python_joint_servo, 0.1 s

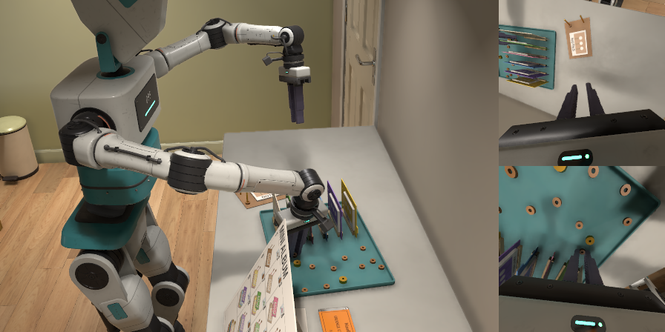R joints 91 27 -116 62 -58 69 -98, 539 -172 840, -16 25 -95, -84 -54 0, 13. L joints 105 48 -98 82 -72 85 -117, 542 253 1036, 6 -22 -97, -49 84 -22, 22. Torso joints 380. Base. Camera 592 -1345 1761, -12 87 -49, 99 10 -6
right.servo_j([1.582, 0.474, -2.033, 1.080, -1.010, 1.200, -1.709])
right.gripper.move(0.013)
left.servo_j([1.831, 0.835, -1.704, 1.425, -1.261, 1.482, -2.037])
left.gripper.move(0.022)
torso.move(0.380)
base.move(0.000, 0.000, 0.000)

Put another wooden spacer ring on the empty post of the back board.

right.servo_j([1.597, 0.481, -2.030, 1.093, -1.009, 1.211, -1.700])
right.gripper.move(0.000)
left.servo_j([1.831, 0.836, -1.703, 1.426, -1.261, 1.482, -2.036])
